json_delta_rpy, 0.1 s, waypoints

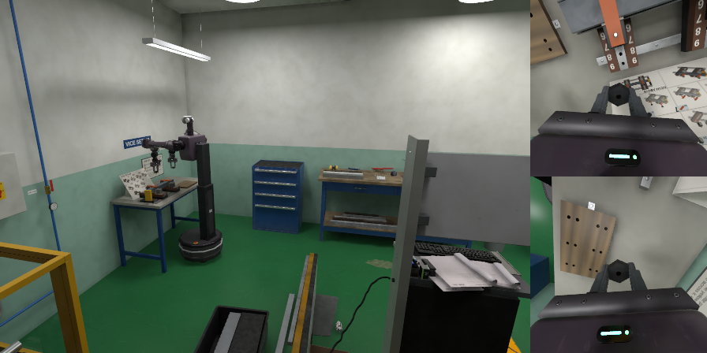R 476 -117 240, 0 0 -100, 83 56 0, 34. L 485 154 240, 0 0 -100, 14 99 0, 34. Base. Camera -2174 2582 1052, 43 -87 -25, -89 -45 0

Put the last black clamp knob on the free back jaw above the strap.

{"right": {"position": {"x": 0.4, "y": 0.5, "z": -0.2}, "rotation": {"roll": 0.0, "pitch": 0.0, "yaw": -0.4}, "grip": 0.00}, "left": {"position": {"x": 0.5, "y": 0.5, "z": 0.6}, "rotation": {"roll": 0.1, "pitch": 0.1, "yaw": -0.9}, "grip": 0.00}, "base": {"forward": -23.1, "left": 50.3, "turn_left": 4.0}}
